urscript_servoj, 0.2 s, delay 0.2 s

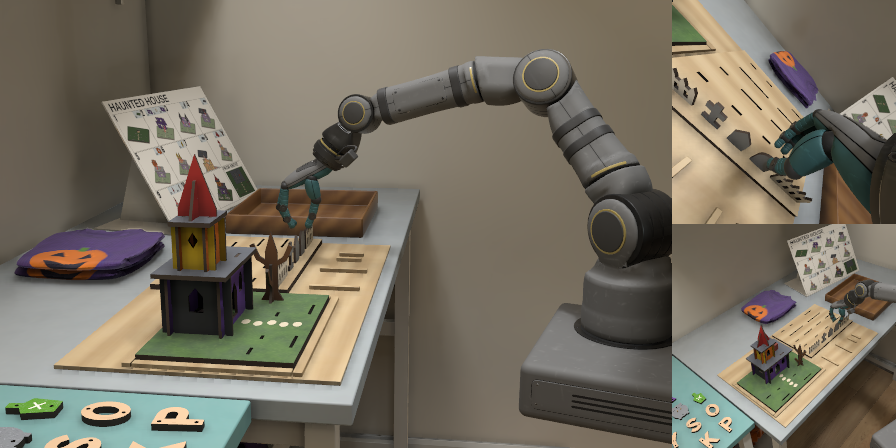R joints 36 36 41 79 -13 38 -16, 617 -21 74, 0 0 -100, 96 29 0, 16, tips 13 25 105, 17 53 106, 4 53 105. Torso joints 401. Base. Camera -56 1245 415, 42 -88 -23, -90 -43 -1
servoj([0.6267, 0.6229, 0.7151, 1.3831, -0.2334, 0.6580, -0.2863])
rq_move(205)
set_thumb([0.013, 0.025, 0.105])
set_index([0.017, 0.053, 0.106])
set_middle([0.004, 0.053, 0.105])
set_torso([0.401])
set_base([0.000, 0.000, 0.0000])

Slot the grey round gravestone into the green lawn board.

servoj([0.6193, 0.6419, 0.7026, 1.4009, -0.2423, 0.6213, -0.2856])
rq_move(203)
set_middle([0.004, 0.054, 0.105])
